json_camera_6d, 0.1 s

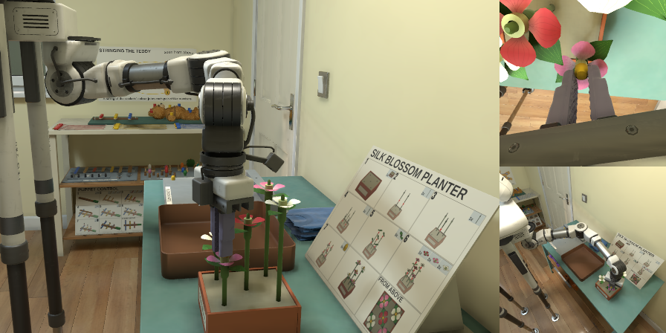R -44 126 767, -2 97 23, 52 21 -83, 13. Base. Camera 466, 2 -97 -23
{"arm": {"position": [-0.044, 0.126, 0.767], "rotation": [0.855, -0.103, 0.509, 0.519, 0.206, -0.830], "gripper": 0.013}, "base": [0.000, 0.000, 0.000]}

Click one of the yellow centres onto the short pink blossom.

{"arm": {"position": [-0.044, 0.125, 0.766], "rotation": [0.855, -0.102, 0.509, 0.519, 0.206, -0.830], "gripper": 0.007}, "base": [0.000, 0.000, 0.000]}
